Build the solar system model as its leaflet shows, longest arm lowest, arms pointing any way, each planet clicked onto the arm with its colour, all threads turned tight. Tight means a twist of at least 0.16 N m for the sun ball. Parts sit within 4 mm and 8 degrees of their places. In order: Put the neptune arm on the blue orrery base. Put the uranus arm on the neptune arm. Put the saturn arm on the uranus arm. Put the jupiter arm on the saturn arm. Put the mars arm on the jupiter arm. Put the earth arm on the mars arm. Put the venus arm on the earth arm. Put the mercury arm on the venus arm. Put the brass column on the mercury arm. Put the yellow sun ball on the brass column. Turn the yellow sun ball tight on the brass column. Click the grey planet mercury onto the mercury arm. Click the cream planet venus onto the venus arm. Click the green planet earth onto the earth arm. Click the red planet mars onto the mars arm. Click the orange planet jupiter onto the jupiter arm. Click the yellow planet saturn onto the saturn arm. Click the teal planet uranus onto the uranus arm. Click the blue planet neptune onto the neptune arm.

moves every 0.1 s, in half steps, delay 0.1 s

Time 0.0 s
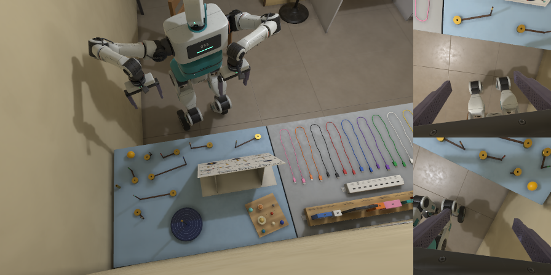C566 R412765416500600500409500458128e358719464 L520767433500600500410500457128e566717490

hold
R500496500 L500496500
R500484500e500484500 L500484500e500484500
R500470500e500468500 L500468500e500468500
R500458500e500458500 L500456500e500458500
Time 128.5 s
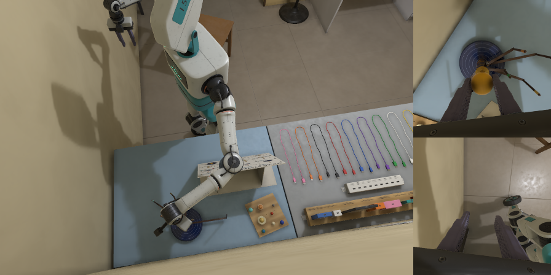C566 R371774522500600500600500505052e419726576 L456798274500600500421500561042e512739323

hold
hold
L500500500500500500513
hold
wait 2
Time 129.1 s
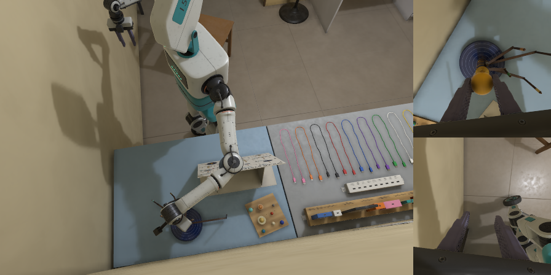C566 R371774522500600500600500505052e419726576 L456798274500600500422500562042e512739323

hold
hold
L500500500500492500500
L500500500500454500500
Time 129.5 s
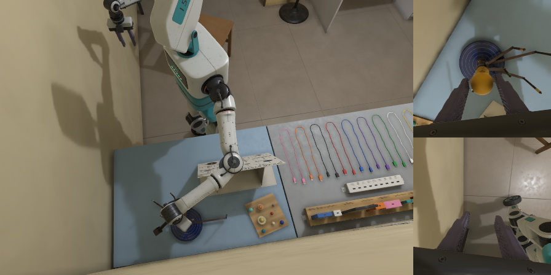C566 R371774522500600500600500505052e419726576 L456798274500600500421500561055e512739323

L500500500500414500500
L500500500500396500500
L498500501500392500500
L498500501500392500500
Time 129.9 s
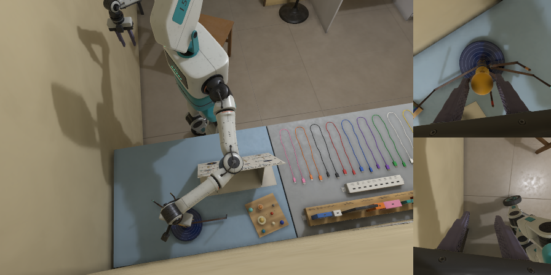C566 R371774522500600500600500505052e419726576 L456798274500600500400500501055e512739323

L501500502500394500500
L502502499500394500500e503498501
L502500499500394500500
L500500500500392500500
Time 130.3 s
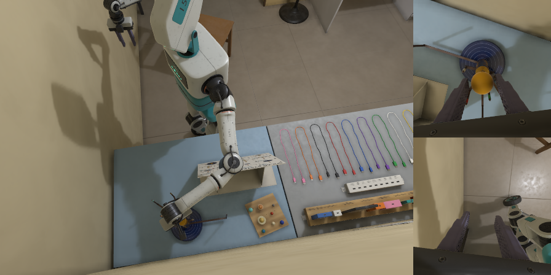C566 R371774522500600500600500505052e419726576 L456798274500600500431500428055e512739323

L498500501500392500500
L500500500500394500500
L500500500500394500500
L500500500498394501500
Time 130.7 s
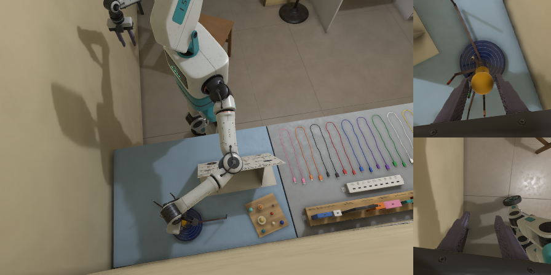C566 R371774522500600500600500505052e419726576 L456798274500600500506500400055e512740323

L500500500498394501500
L500500500500392500500
L500500500500392500500
L500500500500394500500
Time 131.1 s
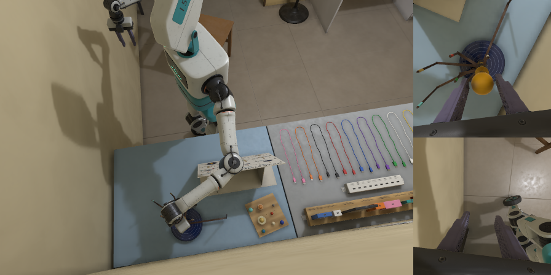C566 R371774522500600500600500505052e419726576 L456798274500600500578500437055e512741323

L500500500500394500500
L500500500500394500500
L500500500500394500500
L500500500500392500500
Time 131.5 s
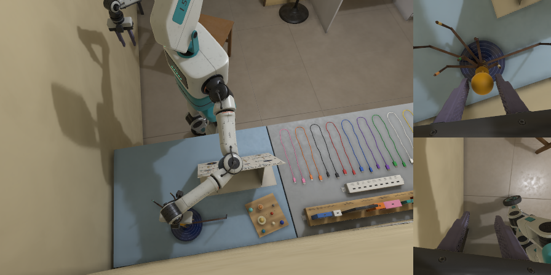C566 R371774522500600500600500505052e419726576 L456798274500600500599500514055e512742323

L500500500500392500500
L500500500500394500500
L500500500500394500500
L500500500500394500500e503496501
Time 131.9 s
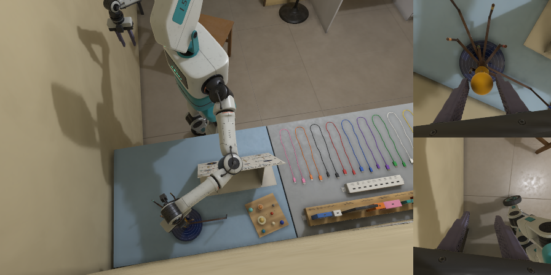C566 R371774522500600500600500505052e419726576 L456798274500600500557500582055e512743323

L500500500500400500496
L500500500500438500500
hold
L500500500500498500496
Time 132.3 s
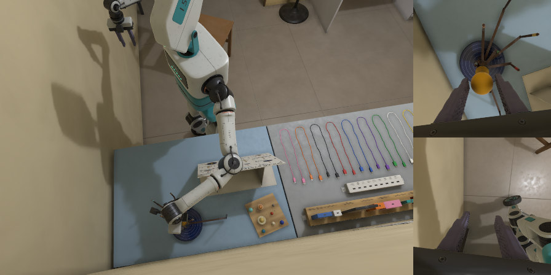C566 R371774522500600500600500505052e419726576 L456798274500600500503500600051e512742323

hold
L500500500500500500496
hold
L498500501500500500496
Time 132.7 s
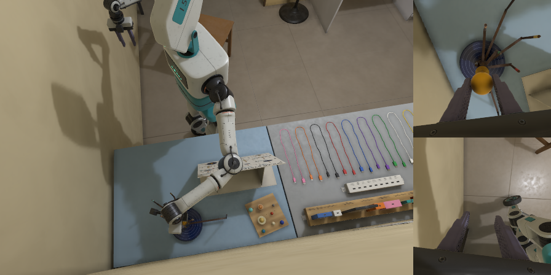C566 R371774522500600500600500505052e419726576 L456798274500600500502500600043e512742323

hold
L500500500501500502496
L500500500501508502500
L500500500500546500500
L500500500500586500500
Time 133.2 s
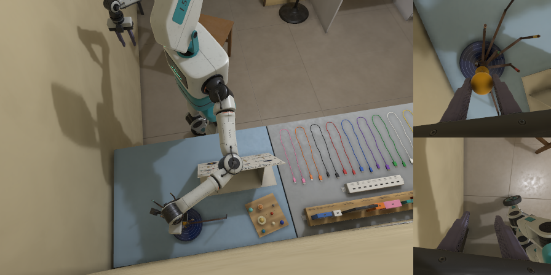C566 R371774522500600500600500505052e419726576 L456798274500600500510500600042e512742323

L498500501500604500500
L500500500500606500500
L500500500500608500500
L500500500500608500500
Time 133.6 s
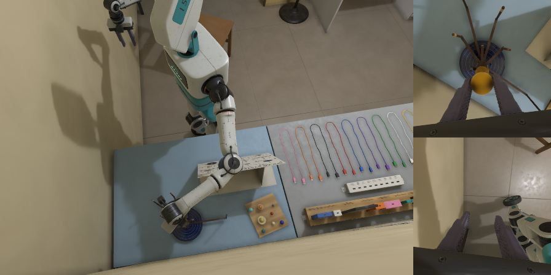C566 R371774522500600500600500505052e419726576 L456798274500600500577500564042e512741323

L500500500500606500500
L500500500500606500500
L500500500500608500500
L500500500500608500500
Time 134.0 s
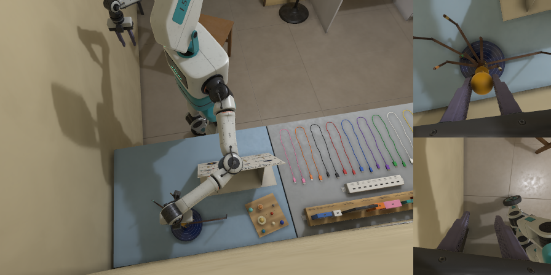C566 R371774522500600500600500505052e419726576 L456798274500600500599500486042e512741323

L500500500498606501500
L500500500498606501500
L500500500500608500500
L500500500500608500500
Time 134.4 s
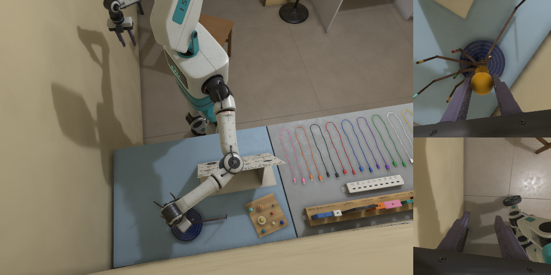C566 R371773522500600500600500505052e419726576 L456798274499600500557500418042e512740323

L500500500500606500500
L500500500500606500500
L500500500500608500500
L500500500500608500500
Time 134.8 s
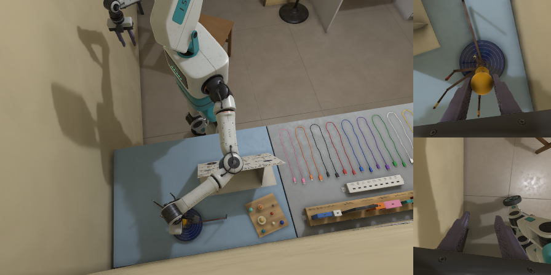C566 R371774522500600500600500505052e419726576 L456798274500600500479500402042e512740323

L500500500500606500500
L500500500498606501500
L500500500498606501500
L500500500500608500500
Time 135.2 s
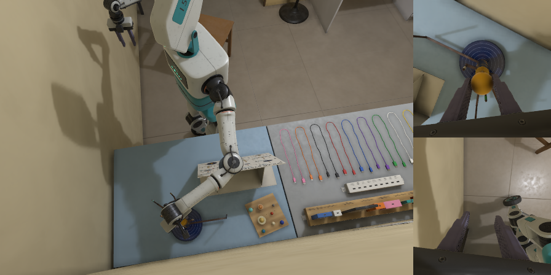C566 R371774522500600500600500505052e419726576 L456798274500600500414500449042e513739323

L500500500500608500500
L500500500500606500500
L500500500500606500500
L500500500500600500500
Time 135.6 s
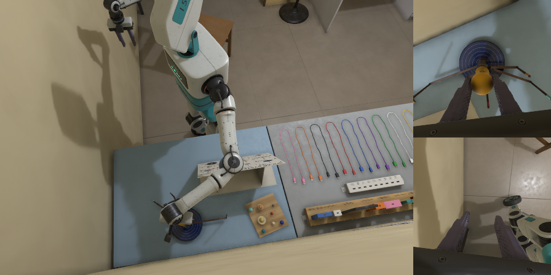C566 R371774522500600500600500505052e419726576 L456798274500600500404500528042e513739323

L500500500500562500500
hold
L500500500500504500500
hold
